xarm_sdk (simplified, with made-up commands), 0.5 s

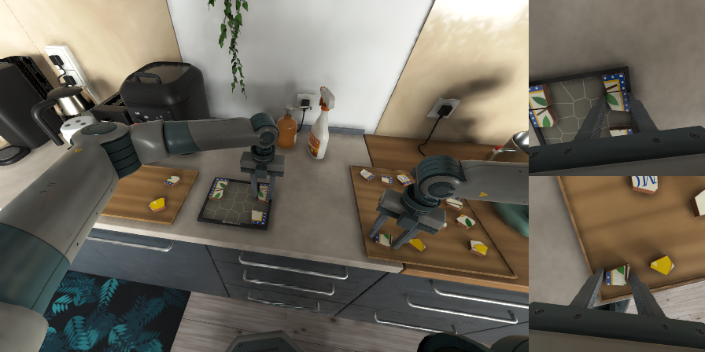R 382 -389 28, 0 0 -100, -61 -79 0, 55. L 583 -53 28, 0 0 -100, -26 -97 0, 44. Base. Head -6 46. Camera 135 -11 587, 69 -7 -72, -10 -99 0
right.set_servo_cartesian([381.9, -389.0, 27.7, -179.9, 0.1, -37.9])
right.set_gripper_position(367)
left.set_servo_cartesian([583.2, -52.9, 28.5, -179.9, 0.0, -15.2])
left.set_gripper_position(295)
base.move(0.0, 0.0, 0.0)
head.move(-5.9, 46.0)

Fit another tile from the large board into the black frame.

right.set_servo_cartesian([383.0, -387.7, 32.7, -179.9, 0.3, -37.9])
right.set_gripper_position(229)
left.set_servo_cartesian([583.2, -53.5, 28.8, -180.0, -0.1, -15.2])
left.set_gripper_position(229)
base.move(-0.1, -0.1, 0.0)
head.move(-5.8, 46.0)
